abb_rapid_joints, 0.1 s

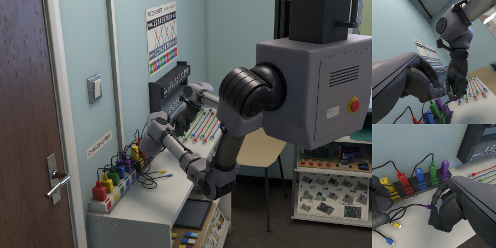R joints 48 -16 52 4 -73 28, 687 -35 103, -20 48 -86, 95 -10 -28, 0, tips 15 36 108, 22 55 110, 5 45 62, -12 43 56, -28 41 50. L joints 20 -6 91 69 -47 -57, 651 30 181, 54 -65 -54, -46 31 -84, 22, tips 18 -29 125, 22 -66 125, 5 -66 125, -11 -32 67, -26 -32 61. Torso joints 457. Base. Camera -715 990 785, 75 -58 -34, -62 -79 -3
T_ROB_R: MoveAbsJ [48.0,-15.8,51.8,4.0,-73.0,27.6], vmax, fine, tool0;
T_ROB_R: g_MoveTo 0.0;
T_ROB_R: Set_thumb [15.0,35.7,108.2];
T_ROB_R: Set_index [21.6,55.2,109.7];
T_ROB_R: Set_middle [5.0,44.8,62.4];
T_ROB_R: Set_ring [-11.8,43.0,55.6];
T_ROB_R: Set_little [-27.8,40.6,50.4];
T_ROB_L: MoveAbsJ [20.3,-6.3,90.9,68.9,-46.7,-57.3], vmax, fine, tool0;
T_ROB_L: g_MoveTo 22.3;
T_ROB_L: Set_thumb [18.2,-28.6,124.7];
T_ROB_L: Set_index [22.2,-66.3,125.1];
T_ROB_L: Set_middle [5.0,-65.6,124.9];
T_ROB_L: Set_ring [-10.6,-32.4,67.2];
T_ROB_L: Set_little [-25.9,-32.2,60.6];
Set_torso [457.2];
Set_base [0.0,0.0,0.0];

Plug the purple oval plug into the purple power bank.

T_ROB_R: MoveAbsJ [48.4,-16.0,51.0,3.4,-72.1,27.6], vmax, fine, tool0;
T_ROB_R: g_MoveTo 0.5;
T_ROB_R: Set_thumb [16.3,39.8,106.4];
T_ROB_R: Set_index [21.7,50.8,107.0];
T_ROB_R: Set_middle [5.0,44.8,62.3];
T_ROB_R: Set_ring [-11.7,43.1,55.5];
T_ROB_R: Set_little [-27.5,40.2,50.8];
T_ROB_L: MoveAbsJ [19.8,-6.4,91.3,69.2,-45.2,-55.7], vmax, fine, tool0;
T_ROB_L: g_MoveTo 22.4;
T_ROB_L: Set_thumb [18.3,-27.9,124.5];
T_ROB_L: Set_index [21.6,-66.6,124.8];
T_ROB_L: Set_ring [-11.0,-32.7,67.5];
T_ROB_L: Set_little [-25.8,-32.8,60.3];
Set_base [-0.1,0.2,0.0];
